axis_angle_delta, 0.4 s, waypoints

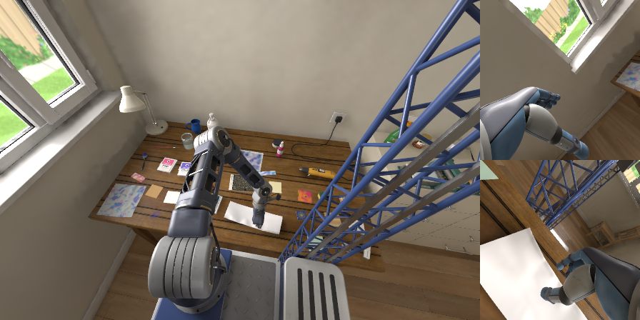R 37 -445 53, 0 -17 -99, 0 99 -17, 26, tips 13 13 105, 13 66 105, 5 37 63, -8 34 55. L 623 -99 596, 0 0 -100, -100 0 0, 81, tips 13 10 103, 18 -89 104, 3 -89 105, -11 -90 102. Camera 75 -77 964, 11 -63 -77, -99 -17 0

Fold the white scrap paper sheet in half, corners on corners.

right position: 0.3 -0.2 -2.8; rotation: 0.03 0.02 -1.00 3.8; gripper: 2.6; thumb: -0.1 -0.1 0.0; index: 0.0 0.0 0.0; middle: 0.0 0.1 0.0; ring: 0.0 0.0 0.0
left position: 0.0 0.0 0.0; rotation: -0.54 -0.82 -0.17 0.1
